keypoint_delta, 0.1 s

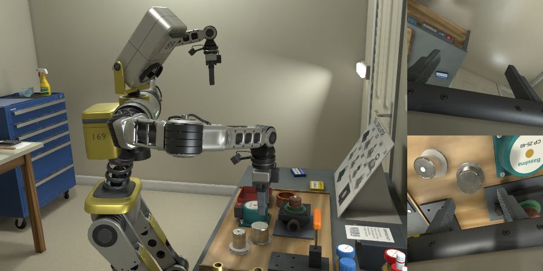R 154 495 1060, 0 100 0, 28 0 96, 72. L 28 211 1772, 0 100 0, 0 0 100, 110. Base. Camera 615, -1 25 97, 100 4 0

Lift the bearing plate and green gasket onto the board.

R538481526499500499499500499 L500500500 B500500500
